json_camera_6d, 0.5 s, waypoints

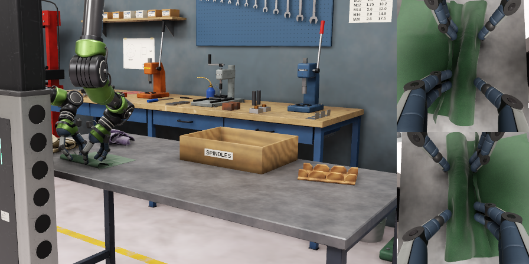R -408 105 1922, -33 85 41, 60 -15 79, 40, tips 0 -30 146, 12 28 147, -12 28 147. L -487 94 1982, 34 94 -9, -60 15 -79, 39, tips 0 29 146, 12 -28 147, -12 -27 147. Base. Camera 458, 0 -99 -17
{"right": {"position": [-0.408, 0.105, 1.922], "rotation": [-0.728, -0.510, 0.459, 0.599, -0.146, 0.787], "gripper": 0.040, "thumb": [0.000, -0.030, 0.146], "index": [0.012, 0.028, 0.147], "middle": [-0.012, 0.028, 0.147]}, "left": {"position": [-0.487, 0.094, 1.982], "rotation": [0.724, -0.322, -0.610, -0.599, 0.146, -0.787], "gripper": 0.039, "thumb": [0.000, 0.029, 0.146], "index": [0.012, -0.028, 0.147], "middle": [-0.012, -0.027, 0.147]}, "base": [0.000, 0.000, 0.000]}

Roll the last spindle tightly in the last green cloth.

{"right": {"position": [-0.406, 0.105, 1.923], "rotation": [-0.713, -0.514, 0.477, 0.599, -0.093, 0.796], "gripper": 0.030, "thumb": [0.000, -0.024, 0.145], "index": [0.012, 0.023, 0.147], "middle": [-0.012, 0.023, 0.147]}, "left": {"position": [-0.485, 0.095, 1.985], "rotation": [0.738, -0.323, -0.592, -0.598, 0.092, -0.796], "gripper": 0.029, "thumb": [0.000, 0.023, 0.146], "index": [0.012, -0.023, 0.147], "middle": [-0.012, -0.022, 0.147]}, "base": [0.000, 0.000, 0.000]}
